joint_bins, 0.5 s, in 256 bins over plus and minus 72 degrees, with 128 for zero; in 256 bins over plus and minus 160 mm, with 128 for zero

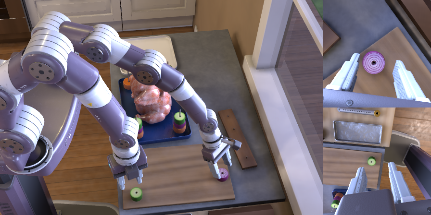R joints 3 1 38 117 0 24 60, 334 -203 1134, 0 0 -100, -89 -45 0, 40. L joints -13 91 6 43 25 19 135, 626 24 873, 31 -22 -92, -59 -81 -1, 59. Torso joints 906. Base. Camera 465 -837 2195, -4 65 -76, 100 7 0

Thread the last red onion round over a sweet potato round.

128 128 128 128 128 128 128 108 129 147 119 112 124 135 131 159 128 128 128 128
